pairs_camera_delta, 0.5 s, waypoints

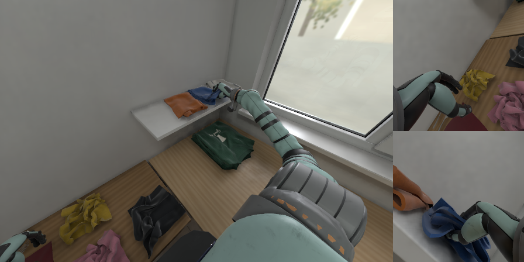R 87 -191 684, -52 12 85, -43 -89 -13, 6, tips 15 24 105, 19 42 106, 4 42 105. L -428 326 351, -1 76 65, 47 58 -67, 36, tips 13 -15 105, 18 -64 105, 3 -64 105. Base. Head -40 40. Camera 1532, 1 -76 -65

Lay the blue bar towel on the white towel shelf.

R: position x=+1 y=+0 z=-2 rotation rx=+0.2 ry=-0.4 rz=-0.1 grip=-6 thumb thumb_x=-1 thumb_y=+20 thumb_z=-7 index index_x=-2 index_y=-11 index_z=-5 middle middle_x=-1 middle_y=-3 middle_z=-2 | L: position x=+0 y=+0 z=+0 thumb thumb_x=+0 thumb_y=+0 thumb_z=+0 | base forward=+0 left=+0 turn_left=+0.0 | head pan=+0.1 tilt=+0.0
